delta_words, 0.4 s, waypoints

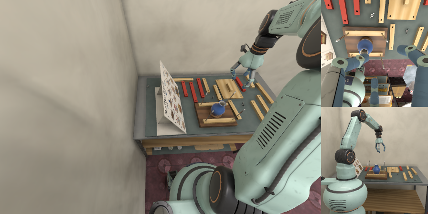R 418 429 458, 5 100 -2, 90 -5 -44, 75, tips 0 -21 147, 50 29 146, -50 29 146. Base. Camera 737, 0 84 54, 100 0 0

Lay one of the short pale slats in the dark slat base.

R right 39 up 8 near 10 ccw 37 tipright 1 close 1i501500500m500500500 B500500500
